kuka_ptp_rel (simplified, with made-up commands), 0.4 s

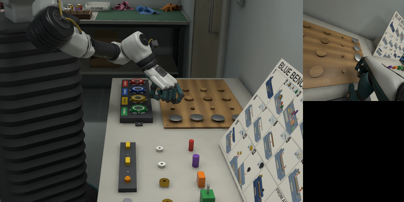R joints -38 55 116 5 -65 100, 286 -478 33, 6 7 -100, 50 -87 -3, 28, tips 16 17 107, 16 77 107, 6 43 74, -10 40 66, -21 39 59. Torso joints 457. Base. Camera -411 -1452 551, 50 77 -39, 84 -54 2

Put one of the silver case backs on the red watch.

PTP_REL {A1 9.05, A2 -3.11, A3 -8.53, A4 3.13, A5 -11.63, A6 2.95}
GRIP(28.5)
